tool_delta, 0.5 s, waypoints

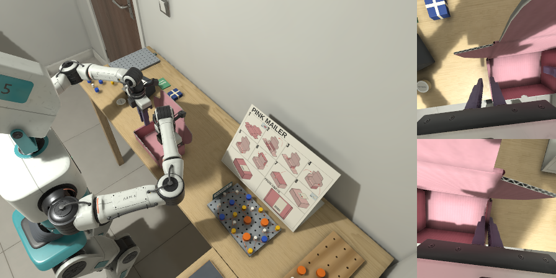R -158 1085 758, 2 100 -1, 63 -2 -78, 9. L -290 1047 923, 2 100 0, 63 -1 -78, 21. Base. Camera 1125, 0 79 62, 100 0 0

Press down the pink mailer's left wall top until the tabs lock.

R501500501498500500497 L500498527501498500501 B500500500
